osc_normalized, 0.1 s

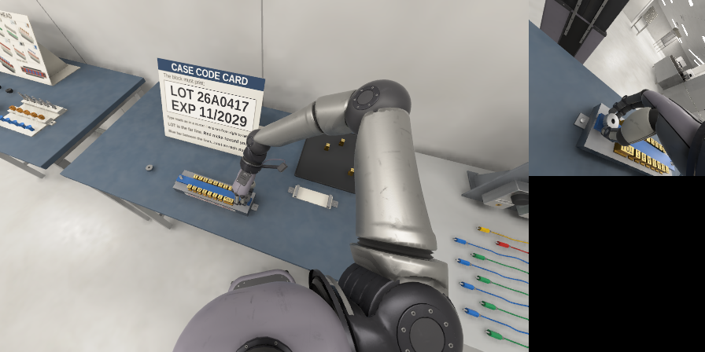R 391 -4 65, 0 -1 -100, -71 71 0, 22, tips 12 22 104, 20 56 105, 5 57 106, -8 36 47. Base. Head -10 59. Camera 118 -13 646, 51 -9 -86, -18 -98 0

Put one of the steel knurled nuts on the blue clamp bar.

[0.001, 0.003, -0.007, 0.001, 0.001, -0.007, 0.85, 0.000, 0.000, 0.000, 0.000, 0.000, 0.000, 0.000, 0.000, 0.000, 0.000, 0.000, 0.000, 0.000, 0.000, 0.000, 0.000, 0.000]
